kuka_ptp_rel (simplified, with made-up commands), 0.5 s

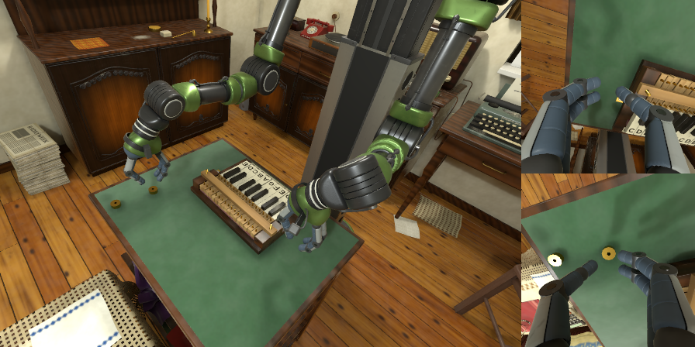R joints -2 17 82 -9 -59 -166, 640 -220 842, 0 0 -100, -98 18 0, 28, tips 0 -24 145, 12 22 146, -12 22 147. L joints 8 6 103 41 -103 104, 506 208 882, 0 0 -100, 17 -99 0, 21, tips 0 20 146, 12 -19 147, -12 -18 146. Torso joints 657. Base. Camera 869 364 1397, -58 -47 -66, -70 71 11

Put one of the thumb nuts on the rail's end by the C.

R: PTP_REL {A1 -0.03, A2 0.01, A3 -1.33, A4 -0.16, A5 1.30, A6 0.29}
R: GRIP(28.4)
